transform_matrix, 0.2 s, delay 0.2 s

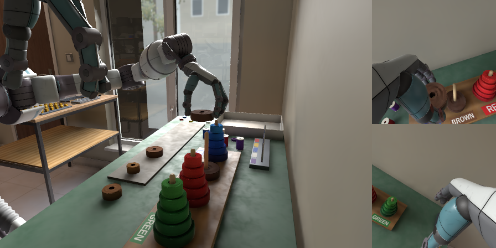R 784 -230 1214, 0 0 -100, 100 0 0, 119, tips 21 -14 152, 30 130 154, 6 130 155. L 847 267 1057, 1 -33 -94, -100 -3 0, 71, tips 22 -11 154, 30 -102 155, 5 -103 155. Base. Camera 1054 -468 1246, -32 90 -29, 94 33 -1
right matrix: 0.001 1.000 -0.001 0.784 1.000 -0.001 -0.001 -0.230 -0.001 -0.001 -1.000 1.214; gripper: 0.119; thumb: 0.021 -0.014 0.152; index: 0.030 0.130 0.154; middle: 0.006 0.130 0.155
left matrix: 0.031 -0.999 0.008 0.847 -0.943 -0.032 -0.330 0.267 0.330 0.003 -0.944 1.057; gripper: 0.071; thumb: 0.022 -0.011 0.154; index: 0.030 -0.102 0.155; middle: 0.005 -0.103 0.155
base: 0.000 0.000 0.000

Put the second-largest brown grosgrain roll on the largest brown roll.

right matrix: 0.001 1.000 -0.001 0.784 1.000 -0.001 0.000 -0.230 0.000 -0.001 -1.000 1.214
left matrix: -0.021 -1.000 -0.005 0.880 -0.945 0.021 -0.325 0.194 0.325 -0.002 -0.946 1.052; gripper: 0.056; thumb: 0.022 -0.029 0.152; index: 0.030 -0.091 0.154; middle: 0.006 -0.095 0.153
